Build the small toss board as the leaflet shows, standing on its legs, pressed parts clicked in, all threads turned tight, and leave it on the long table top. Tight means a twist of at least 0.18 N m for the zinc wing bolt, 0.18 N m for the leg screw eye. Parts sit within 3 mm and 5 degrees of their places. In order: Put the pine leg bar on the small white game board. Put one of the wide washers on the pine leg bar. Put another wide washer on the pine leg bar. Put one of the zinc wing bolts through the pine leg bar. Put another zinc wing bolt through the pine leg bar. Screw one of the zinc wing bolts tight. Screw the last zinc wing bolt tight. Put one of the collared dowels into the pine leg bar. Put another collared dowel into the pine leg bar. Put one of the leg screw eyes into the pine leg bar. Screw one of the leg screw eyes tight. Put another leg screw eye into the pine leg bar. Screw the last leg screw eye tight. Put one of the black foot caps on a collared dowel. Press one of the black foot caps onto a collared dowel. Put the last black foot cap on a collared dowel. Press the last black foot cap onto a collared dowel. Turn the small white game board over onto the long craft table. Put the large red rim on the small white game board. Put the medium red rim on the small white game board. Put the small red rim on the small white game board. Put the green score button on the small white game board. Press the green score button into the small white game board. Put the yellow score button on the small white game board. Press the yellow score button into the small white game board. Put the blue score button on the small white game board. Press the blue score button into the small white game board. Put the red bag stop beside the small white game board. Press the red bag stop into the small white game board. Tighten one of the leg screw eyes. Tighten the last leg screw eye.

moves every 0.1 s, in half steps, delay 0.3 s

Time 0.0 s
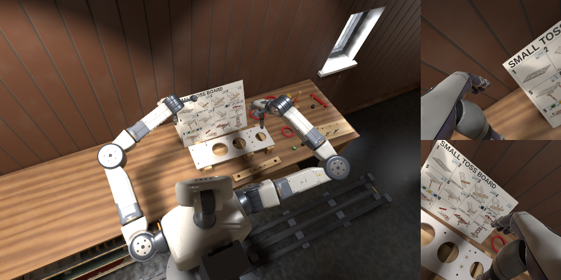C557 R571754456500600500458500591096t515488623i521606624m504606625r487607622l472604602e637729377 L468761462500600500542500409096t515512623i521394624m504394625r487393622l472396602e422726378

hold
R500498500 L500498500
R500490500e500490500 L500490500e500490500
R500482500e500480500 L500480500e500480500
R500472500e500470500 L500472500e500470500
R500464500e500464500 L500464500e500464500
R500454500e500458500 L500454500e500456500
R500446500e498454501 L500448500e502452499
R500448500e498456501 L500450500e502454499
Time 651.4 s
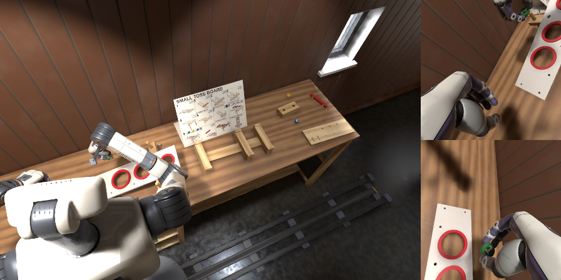C557 R403762399528595509406526522017t515531624i524562625m506564625r490543556l478541551e477754373 L349762360500600500482500402013t515467624i521439625m504439625r488438621l473436609e312735263

hold
hold
hold
hold
hold
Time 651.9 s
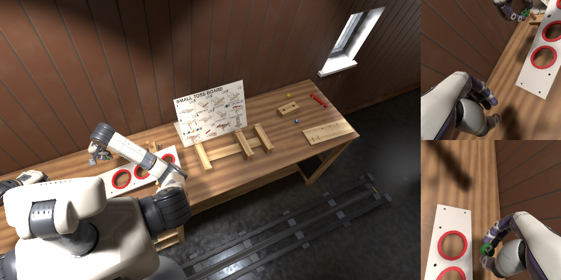C557 R403762399528595509406526522017t515531624i524562625m506564625r490543556l478541551e477754373 L349763360500600500482500402013t515467624i521439625m504439625r488438621l473436609e312735263

hold
hold
hold
hold
hold
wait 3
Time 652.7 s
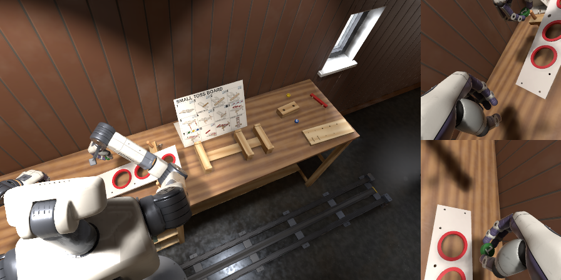C557 R403762399528595509406526522017t515531624i524562625m506564625r490543556l478541551e477754373 L349763360500600500482500402013t515467624i521439625m504439625r488438621l473436609e312735263

hold
hold
hold
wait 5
R499502498 L501502502
R496518493 L507516510502506499500
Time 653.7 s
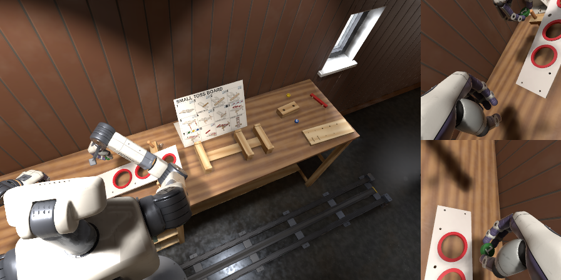C557 R403762399528595509406526522017t515531624i524562625m506564625r490543556l478541551e477754373 L348763360500600500482500402013t515467624i521439625m504439625r488438621l473436609e312735263

R491540487 L513534520502512496500
R486570478 L524560537504520492500
R478596471 L533582550508528490500
R475610466 L539594558509534489500
R473614463501502502500 L540598560509536489500
R473614463e516518473 L541598562511534488500
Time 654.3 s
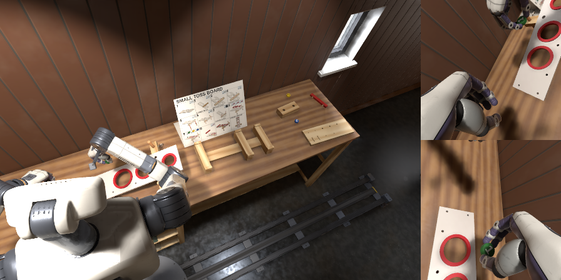C557 R401770397529595509406526522017t515531624i524562625m506564625r490543556l478541551e479757370 L351769365503600502474502403013t515467624i521439625m504439625r488438621l473436609e314739266

R476614463e512512478 L541598562511534488500
R479610468e503514472 L541598562512534490500
R480602470e496518464 L541598562511534491500
R488584479 L540600560509534489500
R499564488 L538596561509534489500
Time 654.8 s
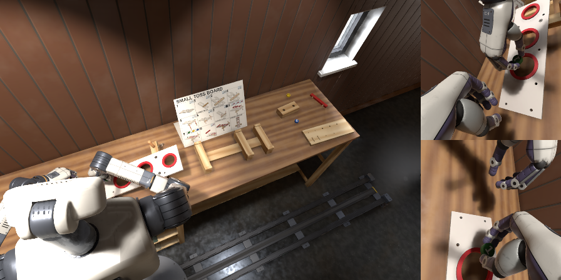C557 R394799388529595509406526523017t515531624i524562625m506564625r490543556l478541551e481763361 L362794380515599507447513416013t515467624i521439625m504439625r488438621l473436609e324749278

R504540499501502502500 L535584549509528492500
R507524503 L530570538508520494500
R504510502 L519554521505510497500
L510538508
L506528501
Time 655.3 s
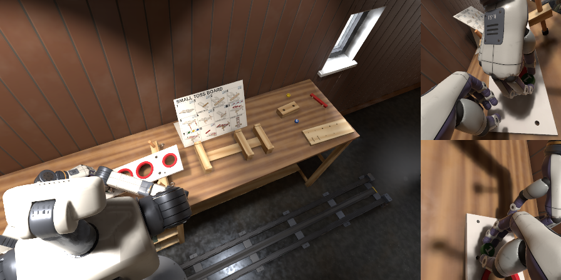C557 R392819383528595509406526523017t515531624i524562625m506564625r490543556l478541551e481766354 L373818395527596508428526436013t515467624i521439625m504439625r488438621l473436609e340756300

L504522499
L506518501
L504514502
L503510501
L502508499
